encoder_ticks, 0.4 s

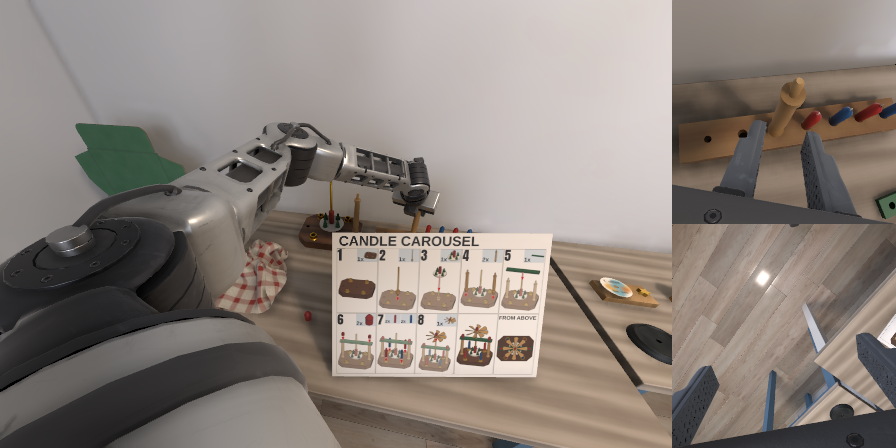R joints 159 62 -117 108 -50 114 -133, 300 -300 487, 0 0 -100, 0 100 0, 110. L joints 88 44 -109 66 60 -44 -118, 664 375 153, 61 21 -77, 33 -94 0, 30. Torso joints 471. Base. Head 50 37. Camera 95 67 558, 51 61 -60, 77 -64 0
3859,2757,714,3277,1483,3347,535,110,3046,2543,803,2803,2730,1543,710,30,471,0,0,2048,2620,2472

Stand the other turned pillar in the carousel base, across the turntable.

3859,2757,714,3277,1483,3347,535,110,2970,2449,825,2596,2806,1619,600,30,471,0,0,2048,2620,2471
